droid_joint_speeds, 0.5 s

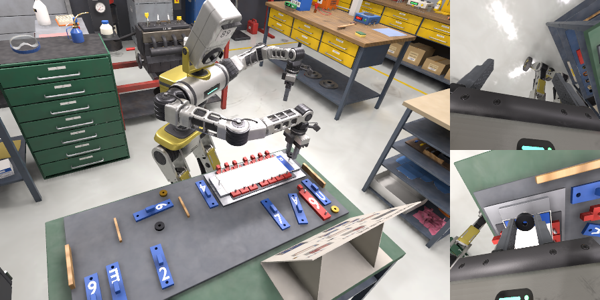R joints 87 -6 -83 56 -97 95 1, 499 69 86, 0 0 -100, 87 -50 0, 33. L joints 140 89 -120 117 101 -108 44, 319 398 184, 0 0 -100, 24 -97 0, 110. Torso joints 387. Base. Camera 716 -914 860, -38 68 -63, 84 54 7

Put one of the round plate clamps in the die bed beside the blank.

[-0.03, 0.00, -0.01, -0.02, 0.00, -0.03, -0.02, 0.79, 0.00, 0.00, 0.00, 0.00, 0.00, 0.00, 0.00, 0.00, 0.000, 0.000, 0.000, 0.000]
